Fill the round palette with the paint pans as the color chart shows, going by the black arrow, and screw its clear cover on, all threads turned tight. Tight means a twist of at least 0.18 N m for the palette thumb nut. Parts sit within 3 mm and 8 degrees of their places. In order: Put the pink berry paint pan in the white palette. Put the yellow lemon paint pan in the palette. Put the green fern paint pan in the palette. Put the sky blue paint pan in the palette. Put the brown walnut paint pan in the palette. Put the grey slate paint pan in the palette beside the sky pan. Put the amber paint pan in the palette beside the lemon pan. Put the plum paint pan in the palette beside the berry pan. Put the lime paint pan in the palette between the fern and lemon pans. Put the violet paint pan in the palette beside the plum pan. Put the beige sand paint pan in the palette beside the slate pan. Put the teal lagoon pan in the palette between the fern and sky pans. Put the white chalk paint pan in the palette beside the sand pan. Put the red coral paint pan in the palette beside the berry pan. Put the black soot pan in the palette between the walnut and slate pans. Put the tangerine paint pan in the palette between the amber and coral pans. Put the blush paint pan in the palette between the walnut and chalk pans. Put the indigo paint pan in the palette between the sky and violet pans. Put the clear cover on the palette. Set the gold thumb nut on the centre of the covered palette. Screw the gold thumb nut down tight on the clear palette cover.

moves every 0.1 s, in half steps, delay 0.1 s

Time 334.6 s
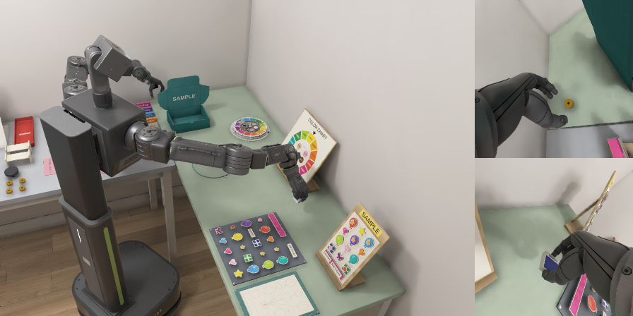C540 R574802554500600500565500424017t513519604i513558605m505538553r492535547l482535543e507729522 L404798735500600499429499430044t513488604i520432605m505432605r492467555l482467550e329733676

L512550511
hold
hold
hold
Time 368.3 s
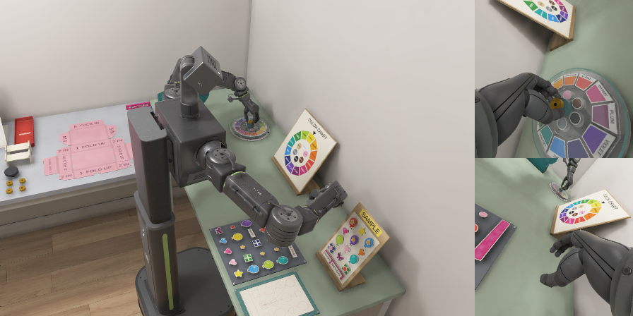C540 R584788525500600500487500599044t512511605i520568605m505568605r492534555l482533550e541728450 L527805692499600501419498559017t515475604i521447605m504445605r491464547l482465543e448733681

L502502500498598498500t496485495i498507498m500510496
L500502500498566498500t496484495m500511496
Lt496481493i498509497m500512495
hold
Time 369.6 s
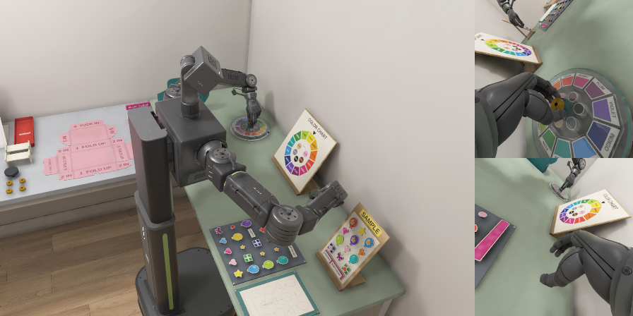C540 R584788526500600500487500599044t512511605i520568605m505568605r492534555l482533550e541728450 L528805692500600500460500592021t514478604i521445606m504444605r491464547l482465543e463737678

L498498500500386500500t499506500i500493500m500494500r500501502l500501502
L496498499500372498500t499507500i499492499r500501503l500501503e400470512
L496496497499372496500i499494500m501496500r500502506l501502505
L496496497499384496500t499502500l500501503
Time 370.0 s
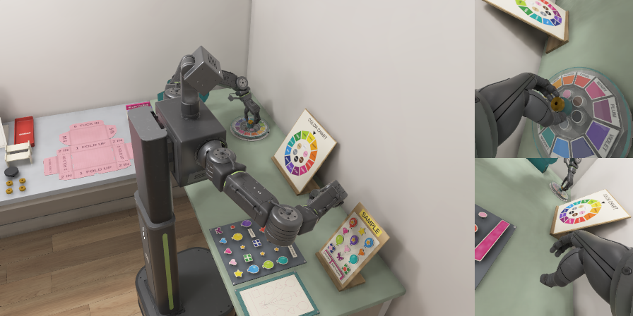C540 R584788526500600500487500599044t512511605i520568605m505568605r492534555l482533550e541728450 L528806693498600502414498551033t513484604i520438605m504438605r491465549l481466545e449733681

L499496496499396496500r500500503l500500503
L499496494499406496500r500500502l500500501
Re502498502 L502496492499410496500l501500501e482492498
L501496494499408496500r500500502l501500501
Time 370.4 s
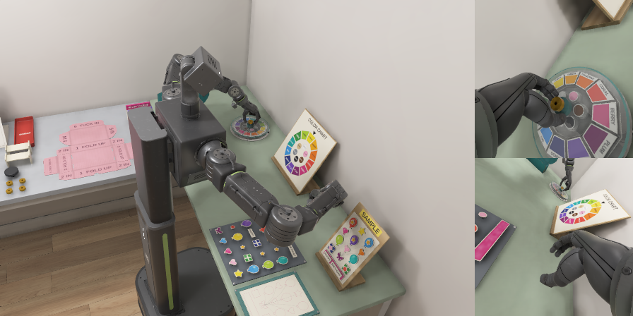C540 R584788526500600500487500599044t512511605i520568605m505568605r492534555l482533550e541729450 L527806693498600501400498495035t512485604i520436606m505437605r491466553l481467548e440727681

L500498500501396496500
L502496502501382496500l500500501
L503494505503370496500r500501501
L504494503503366496500e571514500
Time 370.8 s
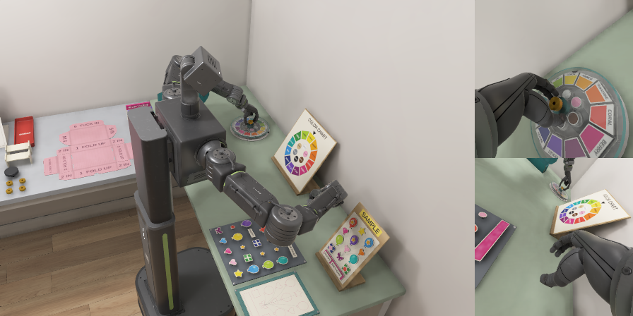C540 R584788526500600500487500599044t512511605i520568605m505568605r492534555l482533550e541728450 L527806692498600499419498441035t512485604i520436606m505437605r491466555l482467549e439729681

L502496502505364497500e595506497
L500498500502364498500e616490491
L498500500502364500500e634466483
Re502498502 L498498500502366502500e648438467
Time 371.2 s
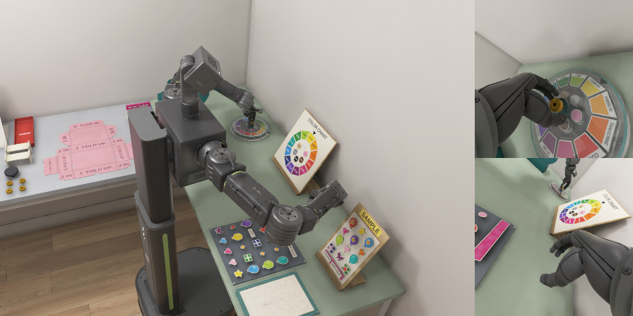C540 R584788526500600500487500599044t512511605i520568605m505568605r492534555l482533550e541728450 L528806692501600499482499402035t512485604i520436606m505437605r491467556l482467549e452730681

L498494502504380503500e637428459
L497490504504400503500e617442457
L497490504504434503500e576462467
L498492502502464502500e541480480
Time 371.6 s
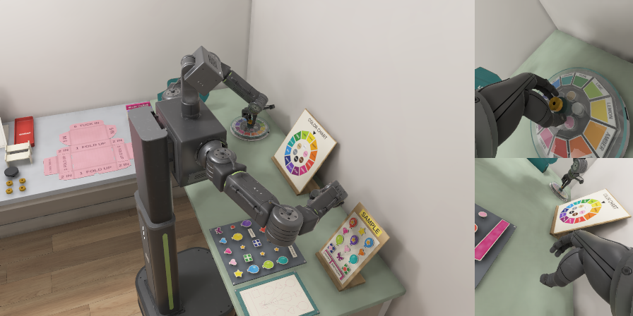C540 R584788526500600500487500599044t512511605i520568605m505568605r492534555l482533550e541728450 L528806692501600500544499410035t512485604i520436606m505437605r491467556l482467549e473721676

L498496502
hold
hold
hold
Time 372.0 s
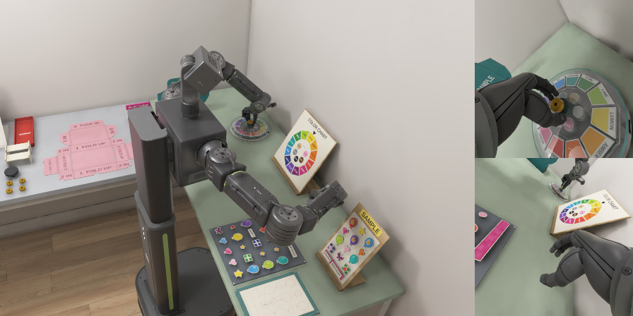C540 R584788526500600500487500599044t512511605i520568605m505568605r492534555l482533550e541728450 L528805692500600500553500415035t512485604i520436606m505437605r491467556l482467549e478719674

L498498500500502500500t500495500i500506500m500505500l501501501
L496498501500504500500
L496498501500506500500t500495500i500506500
L496498501500506500500t500496500i500506500m500505500
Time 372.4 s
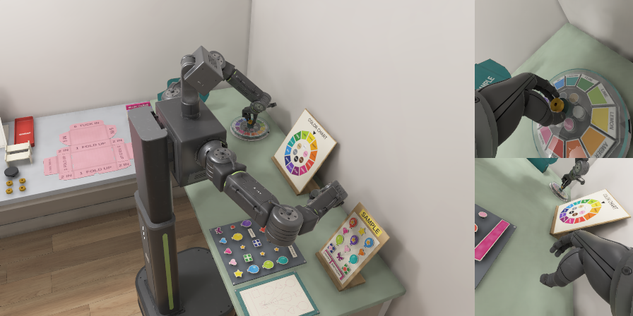C540 R584788526500600500487500599044t512511605i520568605m505568605r492534555l482533550e541728450 L528805692500600500552500415027t512481604i520441606m505441605r491467556l482468550e478718674

L498500500500510500500t500496500
L498500500500516500500t500498500i500501500m500501500
L498502500500534500500t501487497i499507498m500505498r500499499l500499499
L498502500500556500500t503475490i498513495m499512495r500500497l500500498
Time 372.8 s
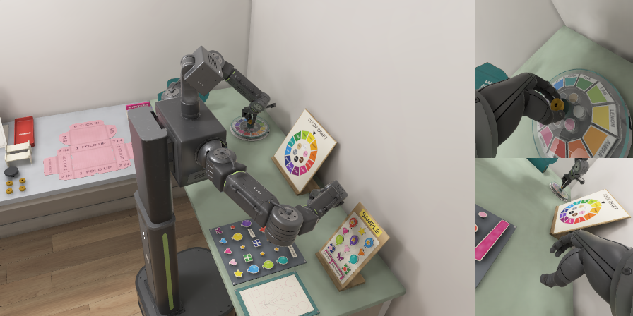C540 R584788526500600500487500599044t512511605i520568605m505568605r492534555l482533550e541728450 L528805693500600500546500411021t513478605i520445606m505444605r491467556l482468550e477718674

L496502499498588500500t503470486i498516493m499515493e434502525
L496502499498612500500t502473489i498513495m499512495l501500498e395522536
L496500499498630498500i498514495m500513494r500500498l501499498e366546538
L496500499500636498500t500475490i498513496m500513495r500500498e355562531
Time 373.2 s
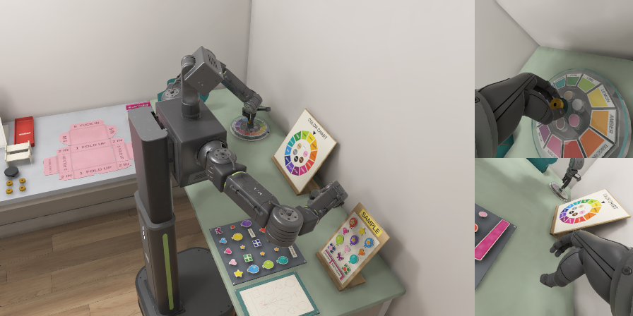C540 R584788525500600500487500599044t512511605i520568605m505568605r492534555l482533550e541728450 L528805692499600499499499400016t514475604i520447605m504445604r491467553l482467548e468718677

L496498501502638498500t500478492i498512497m500511496r500500498l500500498
Re502498502 L496498501502638498500t499481493i499510497m500509497r500500498l500500498e384540507
L496500501502634498500t498485495i499508498m501508498r500500498
L496500501500628498500t498490497i499506498m501505498r500500498l500500498
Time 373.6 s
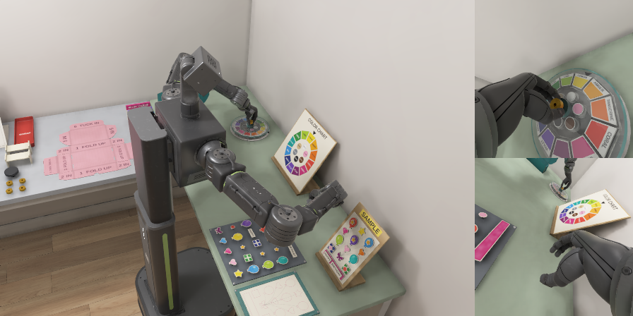C540 R584788526500600500487500599044t512511605i520568605m505568605r492534555l482533550e541729450 L528805692498600499430498429016t514475604i520447605m504445605r492467551l482467545e446726681

L495500503501616496500t498493498i499505499m501504499r500499498
L497500504501602496500t498495499i499504499m500504499l500499498e494500501
Re502500500 L499498506501594496500t499492498i499506498m500507498e498522500
L499498506501596496500t500488497i499508498m500509497r500499499
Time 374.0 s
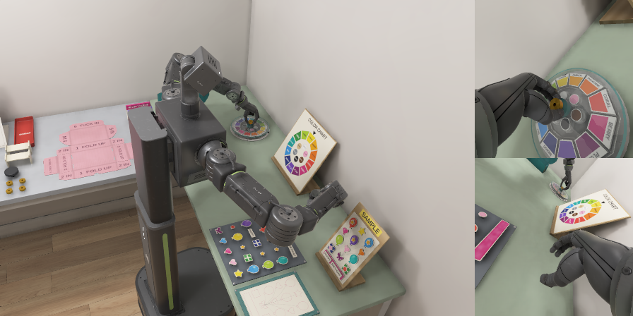C540 R584788526500600500487500599044t512511605i520568605m505568605r492534555l482533550e541728450 L527805692498600500401498485018t512476604i520446605m505444605r492466548l482466543e439726681

L499500504498606498500t500486496l500499500
L499500504496618497500t499486496r500499499
L500498502496628497500t498488496r500499499l500499500
L500498500495622495500t497489497m499507498
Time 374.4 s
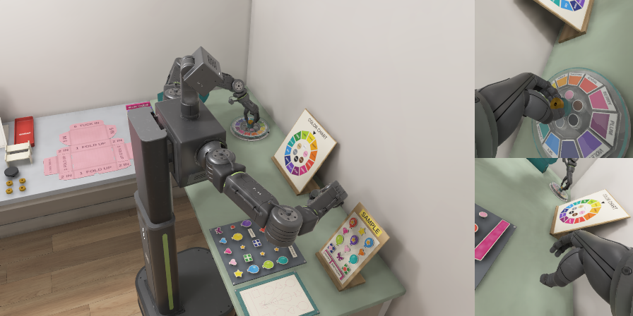C540 R584788525500600500487500599044t512511605i520568605m505568605r492534555l482533550e541728450 L527805692498600502410497543017t514475604i521446606m506445605r492465548l482465543e443732681

L500498500495606495500t496491497i498507498m500505498r500499499
L500498500496576497500t496492498i498506498m500506498
L500498500498544500500e553508492
Lt497492498m500505498
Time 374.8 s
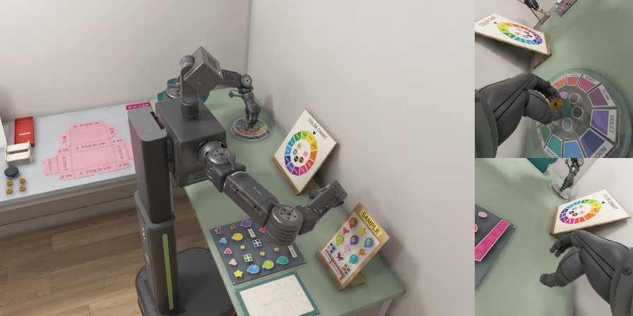C540 R584788526500600500487500599044t512511605i520568605m505568605r492534555l482533550e541728450 L527805692500600500446500584018t513476604i520446606m506444605r492464547l481465543e455737680

hold
hold
hold
L502498500500498498500t498493498i500504499m500504499
L502498500500492498500t499498500i500501500m500501500
